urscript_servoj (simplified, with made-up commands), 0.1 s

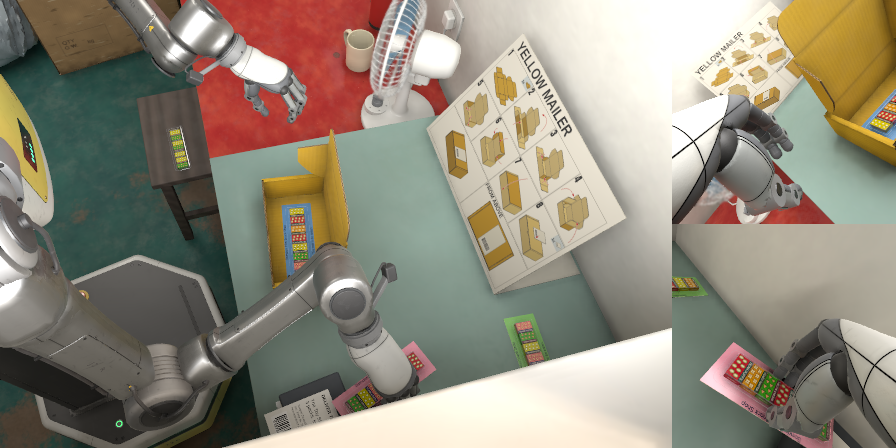R joints 6 16 2 109 -24 -105 70, 484 -493 892, 2 -6 -100, 18 -98 6, 31, tips 14 25 134, 25 72 135, 7 72 136, -11 72 131. L joints 37 48 -68 126 16 -57 53, 533 73 922, 11 -9 -99, -78 61 -14, 40, tips 14 -23 134, 25 -79 135, 7 -79 135, -11 -79 131. Torso joints 814. Base. Camera 287 -607 1823, 24 40 -89, 89 -45 4
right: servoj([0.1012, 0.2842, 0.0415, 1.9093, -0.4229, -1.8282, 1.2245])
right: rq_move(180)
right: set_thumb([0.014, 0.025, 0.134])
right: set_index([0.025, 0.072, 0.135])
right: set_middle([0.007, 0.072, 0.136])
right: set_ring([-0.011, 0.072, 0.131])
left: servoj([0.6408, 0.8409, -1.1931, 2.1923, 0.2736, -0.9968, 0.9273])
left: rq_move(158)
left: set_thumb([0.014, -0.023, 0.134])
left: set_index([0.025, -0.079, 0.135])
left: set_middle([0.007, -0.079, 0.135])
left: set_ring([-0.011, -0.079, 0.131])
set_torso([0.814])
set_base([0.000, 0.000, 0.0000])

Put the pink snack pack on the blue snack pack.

right: servoj([-0.0676, 0.2925, -0.0352, 2.1016, -0.4310, -1.7714, 1.1546])
right: rq_move(217)
right: set_thumb([0.015, 0.039, 0.131])
right: set_index([0.024, 0.067, 0.134])
right: set_middle([0.006, 0.064, 0.133])
right: set_ring([-0.011, 0.071, 0.131])
left: servoj([0.6412, 0.8413, -1.1928, 2.1928, 0.2735, -0.9976, 0.9274])
left: rq_move(157)
left: set_thumb([0.014, -0.022, 0.134])
left: set_middle([0.007, -0.080, 0.135])
left: set_ring([-0.011, -0.080, 0.131])
set_base([0.000, 0.000, -0.0004])
